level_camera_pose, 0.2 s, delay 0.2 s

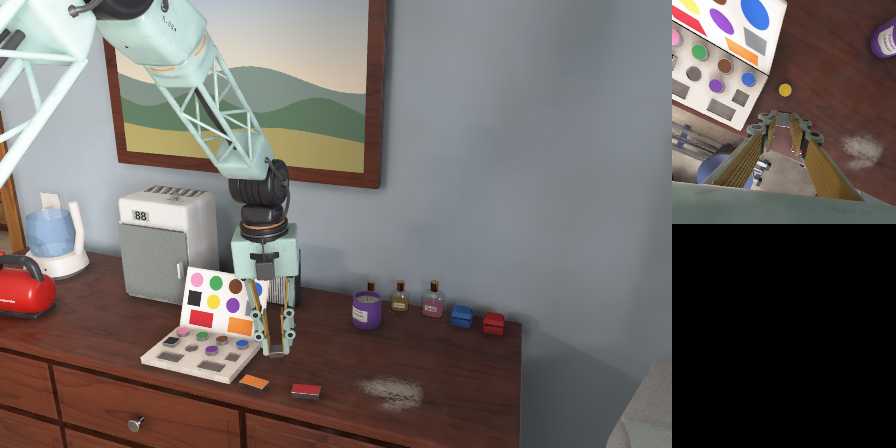R -115 588 950, 6 100 4, 100 -6 4, 27. Camera 660, 0 33 94, 100 -1 0
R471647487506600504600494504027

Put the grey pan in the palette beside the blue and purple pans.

R453648491514599507595489471018
